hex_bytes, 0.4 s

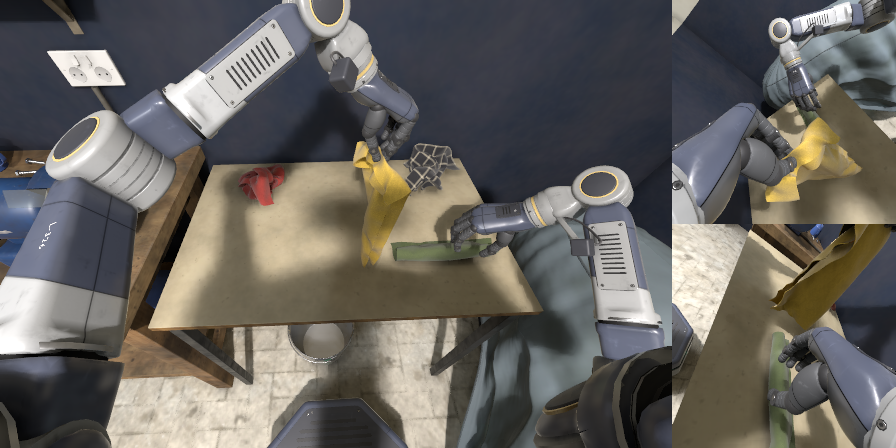R 303 497 342, -8 100 2, -95 -8 29, 40, tips 15 19 125, 21 74 125, 4 74 125, -12 75 122, -28 77 109. L 90 288 401, 1 100 0, -100 1 -6, 0, tips 15 -30 124, 18 -45 124, 3 -46 125, -13 -47 121, -27 -49 109. Base. Head -3 50. Camera 1404, 0 77 64, 100 0 0

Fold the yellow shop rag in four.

80080080080080080095080080080080080080080080080080080080080080080080E871823800800800FFF800800800800800800800800800800800800800800800800800800800800
